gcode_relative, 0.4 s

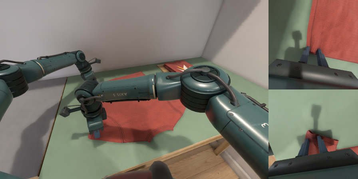R 320 221 15, -6 9 -99, 80 60 0, 28. L 622 363 16, 18 -23 -96, -79 -62 0, 26. Base. Head 11 39. Camera 113 16 439, 76 15 -63, 20 -98 0

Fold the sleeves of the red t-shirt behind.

T1 G91 G1 X2.3 Y0.8 Z0.0 A-0.2 B-0.3 C0.2 S18.3
T2 G91 G1 X-2.1 Y-1.7 Z0.0 A0.0 B0.1 C0.0 S13.0
